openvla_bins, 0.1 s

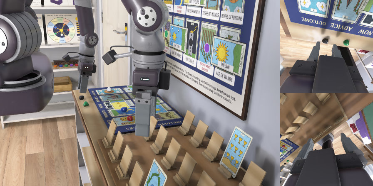R 14 59 635, -3 94 34, -17 33 -93, 94. L -256 -20 1284, -18 94 27, 32 32 -89, 42. Base. Camera 481, 2 -94 -34

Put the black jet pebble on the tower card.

128 128 128 128 128 128 254 127 133 130 128 128 128 114 128 128 128
